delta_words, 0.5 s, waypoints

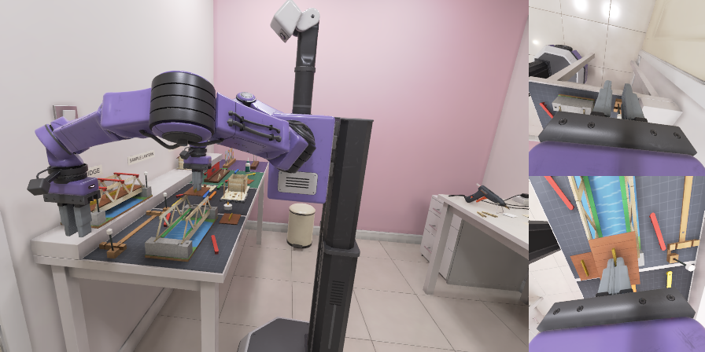R -247 302 945, 0 100 -9, -99 1 10, 3. L -418 287 536, 1 100 1, -100 0 10, 21. Base. Camera 449, 1 25 97, 100 -5 0

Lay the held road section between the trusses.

R left 2 down 6 near 6 ccw 1 close 3 L left 26 near 31 tipaway 0 B500500500
